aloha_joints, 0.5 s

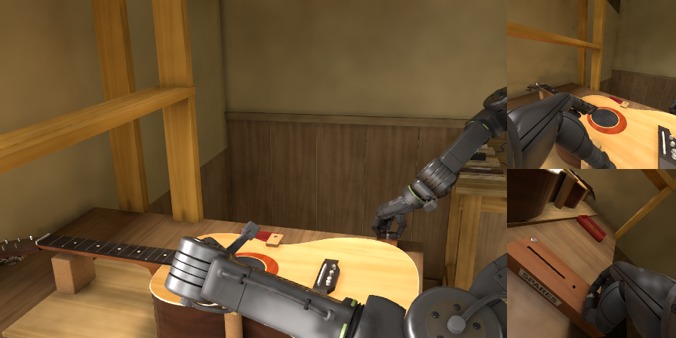R joints 85 75 -120 130 -159 49 -99, 432 -266 901, 6 0 -100, 99 8 6, 0, tips 14 30 90, 16 46 92, 6 36 58, -8 34 52, -18 33 47. L joints 59 47 -39 61 117 -76 -16, 597 269 1076, -25 -68 -69, -87 48 -15, 81, tips 13 10 103, 18 -89 104, 3 -90 105, -11 -90 102, -24 -88 86. Torso joints 767. Base. Camera 279 904 1479, 38 -87 -32, -92 -39 -4
[1.024, 0.825, -0.681, 1.066, 2.036, -1.330, -0.286, 1.00, 0.013, 0.010, 0.103, 0.018, -0.089, 0.104, 0.003, -0.090, 0.105, -0.011, -0.090, 0.102, -0.024, -0.088, 0.086, 1.491, 1.310, -2.086, 2.265, -2.773, 0.864, -1.732, 0.00, 0.014, 0.030, 0.090, 0.016, 0.046, 0.092, 0.006, 0.036, 0.058, -0.008, 0.034, 0.052, -0.018, 0.033, 0.047, 0.767, 0.000, 0.000, 0.000]

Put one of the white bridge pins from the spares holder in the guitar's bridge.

[1.024, 0.824, -0.681, 1.065, 2.036, -1.330, -0.286, 1.00, 0.013, 0.010, 0.103, 0.018, -0.089, 0.104, 0.003, -0.089, 0.105, -0.011, -0.090, 0.102, -0.024, -0.088, 0.086, 1.536, 1.338, -2.065, 2.302, -2.697, 0.890, -1.790, 0.00, 0.015, 0.034, 0.089, 0.017, 0.041, 0.090, 0.006, 0.037, 0.056, -0.008, 0.034, 0.050, -0.018, 0.034, 0.045, 0.767, 0.000, 0.000, 0.000]
